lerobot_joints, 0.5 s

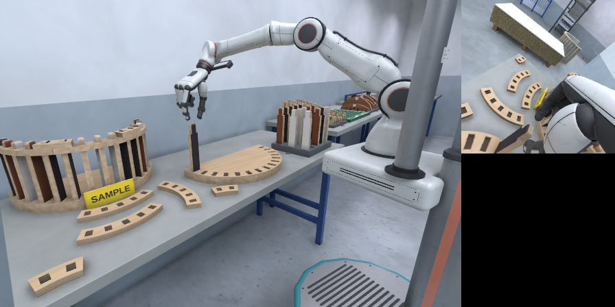R joints -31 48 51 14 90 -115, 599 489 245, 0 5 -100, -35 94 5, 25, tips 21 34 177, 21 99 178, 9 62 103, -14 57 94, -30 55 83. Torso joints 531. Base. Camera -341 849 402, 83 -47 -31, -50 -87 -2
{"j1.pos": -30.5, "j2.pos": 48.4, "j3.pos": 51.1, "j4.pos": 13.8, "j5.pos": 89.9, "j6.pos": -115.5, "grip.pos": 18, "thumb_x.pos": 21.2, "thumb_y.pos": 34.4, "thumb_z.pos": 176.9, "index_x.pos": 21.5, "index_y.pos": 98.6, "index_z.pos": 177.8, "middle_x.pos": 9.0, "middle_y.pos": 62.1, "middle_z.pos": 103.0, "ring_x.pos": -13.8, "ring_y.pos": 57.2, "ring_z.pos": 93.6, "little_x.pos": -30.1, "little_y.pos": 54.7, "little_z.pos": 83.5, "t1.pos": 530.8, "forward.pos": 0.0, "left.pos": 0.0, "turn_left.pos": 0.0}

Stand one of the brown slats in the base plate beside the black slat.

{"j1.pos": -24.3, "j2.pos": 36.4, "j3.pos": 69.0, "j4.pos": 18.5, "j5.pos": 79.0, "j6.pos": -109.8, "grip.pos": 18, "thumb_x.pos": 21.3, "thumb_y.pos": 34.4, "thumb_z.pos": 176.9, "index_x.pos": 20.9, "index_y.pos": 97.5, "index_z.pos": 177.7, "middle_x.pos": 9.0, "middle_y.pos": 62.2, "middle_z.pos": 105.2, "ring_x.pos": -13.9, "ring_y.pos": 57.1, "ring_z.pos": 93.3, "little_x.pos": -29.8, "little_y.pos": 54.7, "little_z.pos": 83.6, "t1.pos": 530.7, "forward.pos": 0.0, "left.pos": 0.3, "turn_left.pos": 0.0}
